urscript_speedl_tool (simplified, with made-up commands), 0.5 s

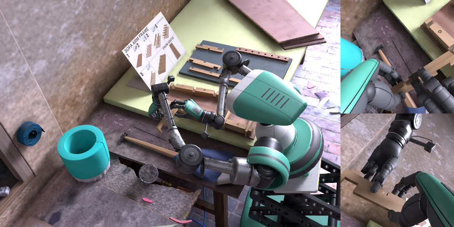R -132 1241 1230, -85 37 38, -33 -93 16, 31, tips 14 23 124, 24 69 126, 6 70 125, -10 43 56, -22 42 51. L -172 1243 1189, 36 92 -14, 79 -38 -49, 11, tips 15 -33 124, 23 -59 125, 6 -59 125, -10 -40 66, -21 -39 60. Base. Camera 1445, -9 71 70, 99 12 0

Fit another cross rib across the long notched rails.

right: speedl(in_tool([0.000, 0.000, 0.000, 0.00, 0.00, 0.00]), a=5)
right: rq_move(211)
right: set_thumb([0.000, 0.000, 0.000])
right: set_index([-0.002, -0.002, -0.002])
right: set_middle([0.001, -0.003, -0.002])
right: set_ring([0.000, 0.000, 0.000])
right: set_little([0.000, 0.000, 0.000])
left: speedl(in_tool([0.000, 0.000, 0.000, 0.00, 0.00, 0.00]), a=5)
left: rq_move(255)
left: set_thumb([0.002, -0.026, -0.009])
left: set_index([-0.001, 0.009, -0.003])
left: set_middle([0.000, 0.008, -0.003])
left: set_ring([0.000, 0.000, -0.006])
left: set_little([0.001, 0.001, -0.005])
set_base([0.000, 0.000, 0.000])
